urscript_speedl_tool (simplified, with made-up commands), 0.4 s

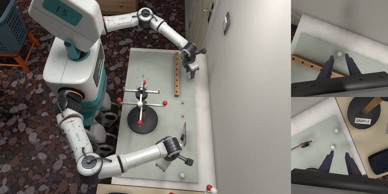R 96 1077 254, 0 100 0, -61 0 -79, 44. L 282 1163 838, 19 98 9, 43 0 -90, 44. Base. Camera 1235, 0 87 50, 100 0 0

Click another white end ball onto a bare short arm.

right: speedl(in_tool([0.000, 0.000, 0.000, 0.00, 0.00, 0.00]), a=5)
right: rq_move(168)
left: speedl(in_tool([0.004, 0.002, 0.044, 0.00, 0.00, 0.00]), a=5)
left: rq_move(168)
set_base([0.000, 0.000, 0.000])
